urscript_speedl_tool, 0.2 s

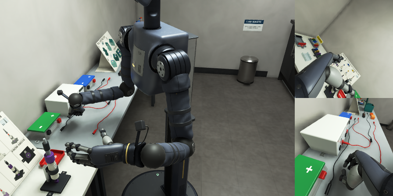R -479 830 1225, -48 87 -1, 24 14 96, 0, tips 17 36 105, 19 57 107, 6 43 73, -10 40 65, -22 39 59. L -200 488 597, -67 6 74, 74 2 67, 96, tips 15 12 123, 21 -106 124, 4 -106 125, -13 -107 122, -28 -104 102. Base. Camera 885, -1 50 87, 100 2 0

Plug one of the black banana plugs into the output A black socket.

speedl(in_tool([-0.002, -0.164, 0.051, -0.35, -0.26, -0.19]), a=5) # right
rq_move(250) # right
set_thumb([0.000, 0.000, 0.000]) # right
set_index([0.000, 0.000, 0.000]) # right
set_middle([0.000, 0.000, 0.000]) # right
set_ring([0.000, 0.000, 0.000]) # right
set_little([0.000, 0.000, 0.000]) # right
speedl(in_tool([0.000, 0.000, 0.000, 0.00, 0.00, 0.00]), a=5) # left
rq_move(0) # left
set_thumb([0.000, 0.000, 0.000]) # left
set_index([0.000, 0.000, 0.000]) # left
set_middle([0.000, 0.000, 0.000]) # left
set_ring([0.000, 0.000, 0.000]) # left
set_little([0.000, 0.000, 0.000]) # left
set_base([0.000, 0.000, 0.00])
